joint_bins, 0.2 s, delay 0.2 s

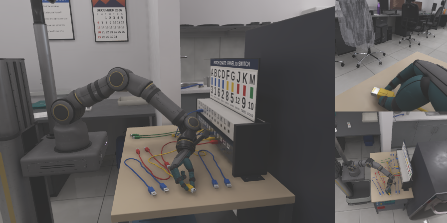R joints 14 56 -10 74 130 -66 -3, 481 -344 20, 27 -60 -75, -91 -41 0, 3, tips 13 28 104, 13 50 105, 5 37 56. Torso joints 482. Base. Camera 352 -933 394, 12 97 -23, 99 -13 -3

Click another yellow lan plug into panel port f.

114 104 133 155 116 135 127 0 128 127 128 128 128 128 128 128 127 128 128 128 128
